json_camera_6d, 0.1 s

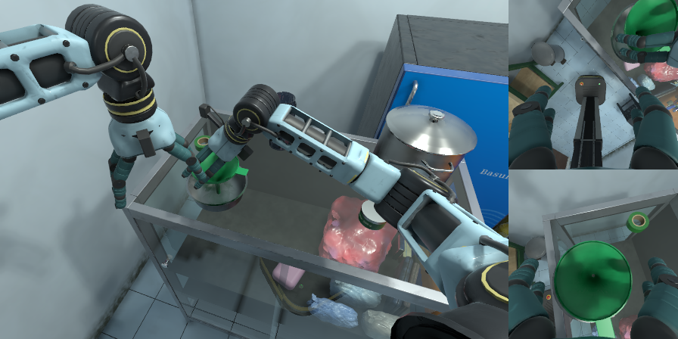R -100 -24 657, -48 38 79, 52 -61 60, 112, tips 19 -79 123, 19 79 123, -19 79 123, -19 -79 123. L -158 17 454, 0 71 71, 89 -32 32, 112, tips 19 66 131, 19 -66 131, -19 -66 131, -19 66 131. Camera 576, 0 -70 -71
{"right": {"position": [-0.100, -0.024, 0.657], "rotation": [-0.709, -0.699, -0.091, 0.521, -0.606, 0.601], "gripper": 0.112, "thumb": [0.019, -0.079, 0.123], "index": [0.019, 0.079, 0.123], "middle": [-0.019, 0.079, 0.123], "ring": [-0.019, -0.079, 0.123]}, "left": {"position": [-0.158, 0.017, 0.454], "rotation": [-0.450, -0.633, 0.630, 0.893, -0.318, 0.318], "gripper": 0.112, "thumb": [0.019, 0.066, 0.131], "index": [0.019, -0.066, 0.131], "middle": [-0.019, -0.066, 0.131], "ring": [-0.019, 0.066, 0.131]}}

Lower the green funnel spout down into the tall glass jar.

{"right": {"position": [-0.100, -0.008, 0.675], "rotation": [-0.709, -0.700, -0.091, 0.521, -0.606, 0.601], "gripper": 0.112, "thumb": [0.019, -0.079, 0.123], "index": [0.019, 0.079, 0.122], "middle": [-0.019, 0.079, 0.122], "ring": [-0.019, -0.079, 0.123]}, "left": {"position": [-0.158, 0.017, 0.454], "rotation": [-0.450, -0.634, 0.629, 0.893, -0.319, 0.318], "gripper": 0.112, "thumb": [0.019, 0.066, 0.131], "index": [0.019, -0.066, 0.131], "middle": [-0.019, -0.066, 0.131], "ring": [-0.019, 0.066, 0.131]}}
